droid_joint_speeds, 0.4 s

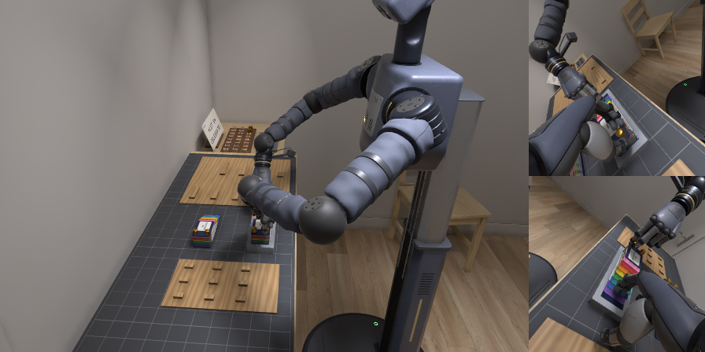R joints 46 48 -76 100 86 -46 -49, 424 -122 54, 1 2 -100, 4 100 2, 68, tips 15 5 124, 24 87 125, 6 88 125, -10 41 66, -22 39 59. L joints 60 41 -88 101 -85 52 124, 413 73 94, 0 -1 -100, 24 97 -1, 21, tips 15 -29 124, 24 -65 125, 7 -65 125, -10 -40 66, -21 -39 59. Torso joints 876. Base. Camera 390 1066 802, 3 -88 -47, -100 -3 0

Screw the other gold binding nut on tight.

[0.00, 0.00, 0.00, 0.00, 0.00, 0.00, 0.00, 0.29, 0.000, 0.000, 0.000, 0.000, 0.000, 0.000, 0.000, 0.000, 0.000, 0.000, 0.000, 0.000, 0.000, 0.000, 0.000, 0.00, 0.00, 0.00, 0.00, 0.00, 0.00, 0.00, 0.88, 0.000, -0.009, 0.000, 0.000, 0.013, 0.000, 0.000, 0.016, 0.000, 0.000, 0.000, 0.000, 0.000, 0.000, 0.000, 0.000, 0.000, 0.000, 0.000]
